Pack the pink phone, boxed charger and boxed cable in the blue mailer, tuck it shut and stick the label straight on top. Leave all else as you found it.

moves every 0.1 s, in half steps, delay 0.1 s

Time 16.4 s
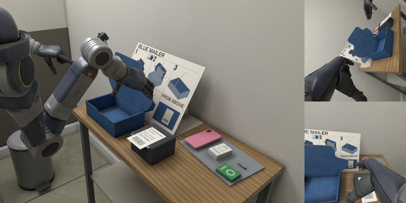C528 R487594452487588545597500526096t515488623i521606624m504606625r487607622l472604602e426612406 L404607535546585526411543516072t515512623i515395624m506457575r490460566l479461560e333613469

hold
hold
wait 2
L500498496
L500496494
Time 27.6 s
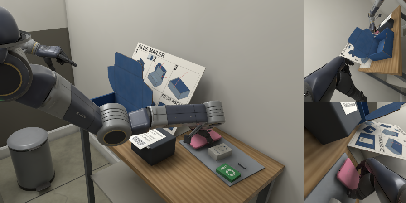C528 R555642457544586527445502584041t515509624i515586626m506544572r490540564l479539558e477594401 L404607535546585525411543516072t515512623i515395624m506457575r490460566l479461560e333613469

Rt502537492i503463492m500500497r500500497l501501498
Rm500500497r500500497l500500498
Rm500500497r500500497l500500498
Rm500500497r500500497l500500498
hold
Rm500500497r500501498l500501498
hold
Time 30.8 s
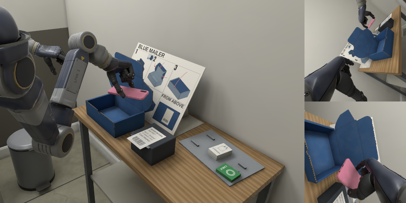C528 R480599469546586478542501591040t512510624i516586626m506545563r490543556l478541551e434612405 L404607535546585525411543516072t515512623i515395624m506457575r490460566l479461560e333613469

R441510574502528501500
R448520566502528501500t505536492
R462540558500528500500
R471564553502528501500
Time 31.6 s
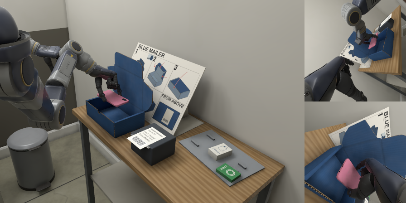C528 R463622495533586461576500565040t513510624i516586626m506545563r490543556l478541551e425600422 L404607535546585525411543516072t515512623i515395624m506457575r490460566l479461560e333613469

R501500496
hold
hold
hold
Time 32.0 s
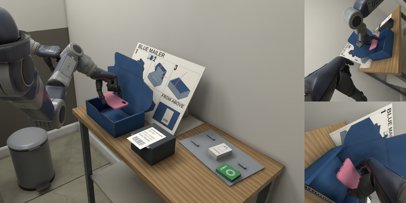C528 R464623495532586461577500564040t515510625i516586626m506545563r490543556l478541551e425600422 L404607535546585525411543516072t515512623i515395624m506457575r490460566l479461560e333613469

hold
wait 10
Rt504537492
hold
hold
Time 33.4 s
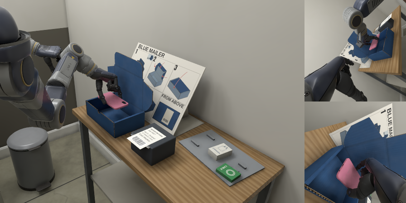C528 R464623495532586461577500564040t516510625i516586626m506545563r490543556l478541551e425600422 L404607535546585525411543516072t515512623i515395624m506457575r490460566l479461560e333613469

hold
hold
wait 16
R503532499
R506568500
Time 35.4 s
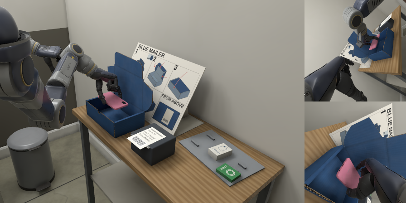C528 R464623495533586462577500564041t516510625i516586626m506545563r490543556l478541551e425600422 L404607535546585525411543516072t515512623i515395624m506457575r490460566l479461560e333613469

R504580500
R500572500
R499552497
R500530496
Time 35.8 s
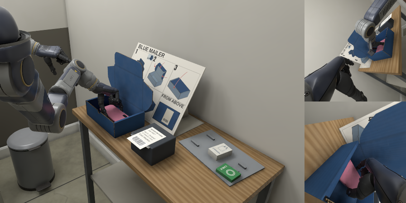C528 R464641495532586461577500564041t516510625i516586626m506545563r490543556l478541551e426602420 L404607535546585525411543516072t515512623i515395624m506457575r490460566l479461560e333613469

R499512497
hold
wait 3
Rt503532494i502468495
Rt501514499i501487499
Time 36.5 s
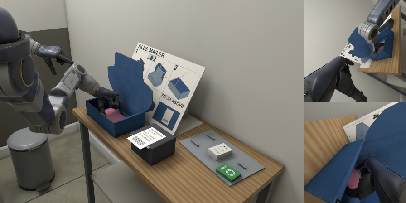C528 R464643495532586461577500564041t516510625i515586626m506545563r490543556l478541551e426603419 L404607535546585525411543516072t515512623i515395624m506457575r490460566l479461560e333613469

Rt500499500i500501500
Rt500498500i500502500
Rt500497500i500502500
Rt500496500i500503500
Rt500488499i500510500m500499504r500499502l500499501
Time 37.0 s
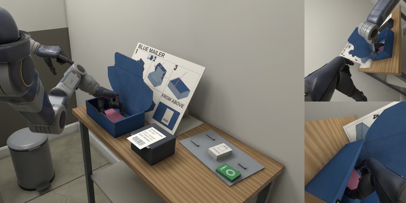C528 R464643495532586461577500564045t516507625i516589626m506545563r490543556l478541551e426603419 L404607535546585525411543516072t515512623i515395624m506457575r490460566l479461560e333613469

R501500498m500498507r500497504l501498505
Rt500493500i500504500m500498508r500498506l500499504
Ri500499500m500500506r500499503
R500496496m500501504r500500502l500500502
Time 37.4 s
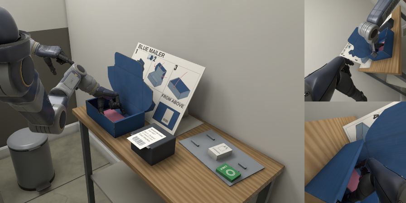C528 R464643495532586461577500564059t515496624i515598626m506542570r490540561l478540555e426602419 L404607535546585525411543516072t515512623i515395624m506457575r490460566l479461560e333613469

R499468497t500501500m500501503r500500502
R499434497
R504422491r500500502l500500502
R511430478502502501500r500500502
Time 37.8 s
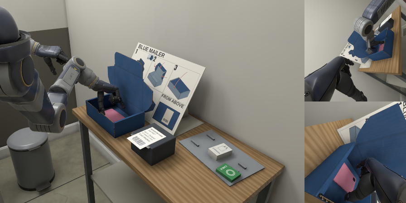C528 R464634495533587462577499564058t516497624i515597626m506544574r490540563l478540557e426602420 L404607535546585525411543516072t515512623i515395624m506457575r490460566l479461560e333613469

R526448455509502506500r500500502
R542464433515502510500r500500502l501500501
R550474416516504513500
R555480410518504514500e506536440
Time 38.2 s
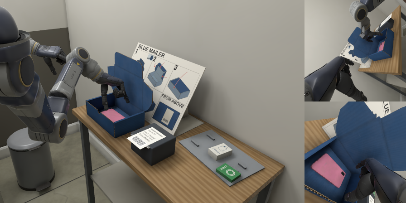C528 R473623482526592470578499563058t516497624i515597626m506544574r490540566l479540559e429609411 L404607535546585525411543516072t515512623i515395624m506457575r490460566l479461560e333613469

R557486409519504512500l500499501
R558488411519504512500
R561490410518504514500
R564492413518504514500
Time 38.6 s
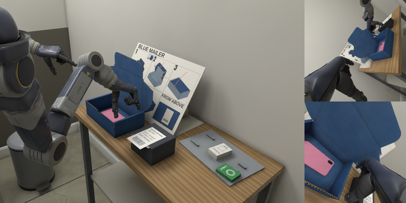C528 R486621463515598484580498560058t516497624i515597626m506544574r490540566l479539560e431615397 L404607535546585525411543516072t515512623i515395624m506457575r490460566l479461560e334613469

R566496414519504512500
R566498414519504512500
R567500417519504512500
R569500422519504512500
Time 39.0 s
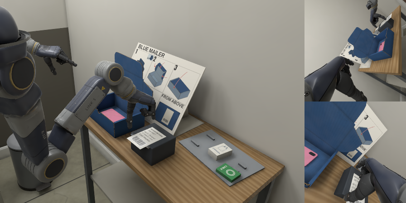C528 R500620445505600498582497557058t516497624i515597626m506544574r490540566l479539560e433618389 L404607535546585525411543516072t515512623i515395624m506457575r490460566l479461560e333613469

R576502433518504514500
R581504446518504514500
R586504461519504512500
R590506473519504512500
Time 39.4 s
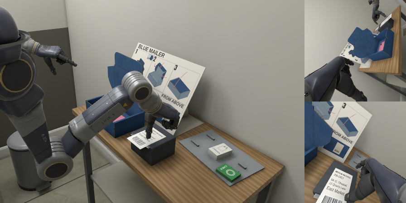C528 R518621434495599513584497555058t516497624i515597626m506544574r490540566l479539560e440616393 L404607535546585525411543516072t515512623i515395624m506457575r490460566l479461560e333613469

R596508486519504512500e565468547
R601508495519504512500
R603510500519504512500
R603510500519506512500
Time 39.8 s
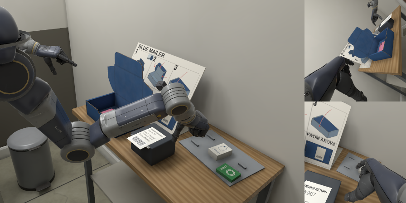C528 R537623433486596526585498553058t516497624i515597626m506544574r490540566l479539560e453610401 L404607535546585525411543516072t515512623i515395624m506457575r490460566l479461560e333613469

R603510502519506512500
R603512502520504510500
R592520502518504509500
R575528500514504508500
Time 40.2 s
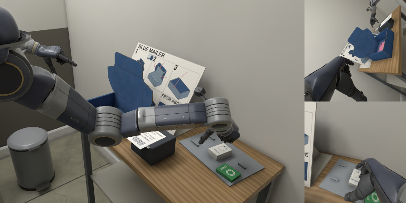C528 R560626434478589540587499550058t516497624i515597626m506544574r490540566l479539560e473597402 L404607535546585525411543516072t515512623i515395624m506457575r490460566l479461560e333613469

R545520500
R514508501502502501500
hold
hold
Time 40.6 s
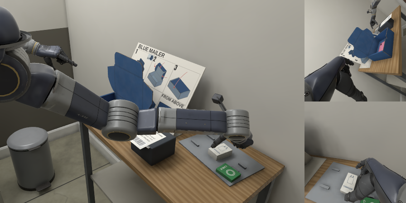C528 R569629434475586545587500549058t516497624i515597626m506544574r490540566l479539560e483589398 L404607535546585525411543516072t515512623i515395624m506457575r490460566l479461560e333613469

hold
hold
hold
R496500499
hold
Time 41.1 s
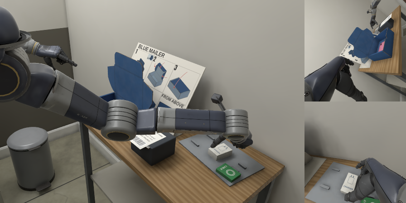C528 R568629434475586545587500549058t516497624i515597626m506544574r490540566l479539560e483590399 L404607535546585525411543516072t515512623i515395624m506457575r490460566l479461560e333613469

hold
R498498499
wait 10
R497518503
R496536505
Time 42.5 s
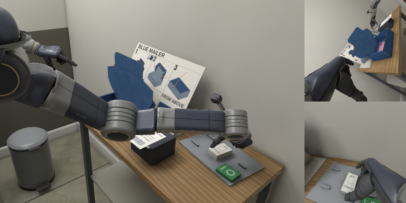C528 R568630435476586545587499549058t516497624i515597626m506544574r490540566l479539560e482590399 L404607535546585525411543516072t515512623i515395624m506457575r490460566l479461560e333613469

R494540504
R494536504
R496528505
R497520503
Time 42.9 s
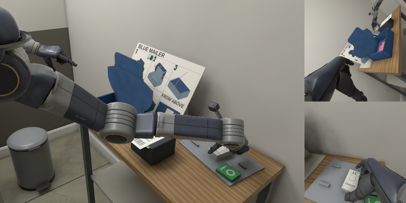C528 R567638436475586545587500549058t516497624i515597626m506544574r490540566l479539560e482591398 L404607535546585525411543516072t515512623i515395624m506457575r490460566l479461560e333613469

R497510501
R498502499
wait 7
Rt499505500i499496500
hold
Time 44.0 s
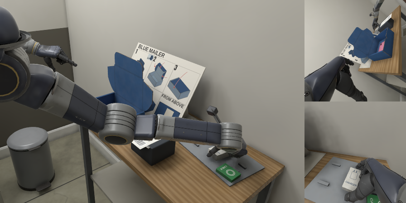C528 R567641437475586545587500549058t516497624i515597626m506544574r490540566l479539560e481592397 L404607535546585525411543516072t515512623i515395624m506457575r490460566l479461560e333613469

Rt500505500i500496500
Rt500505500i500497500
Rt500505500i500497500
Rt500505500i500497500
Rt500505500i500497500
Rt500502500i500499500
Rt500509500i500493500m500500499r500500498l500501498
Rt501515499i501485500m500500497r500500497l501500497
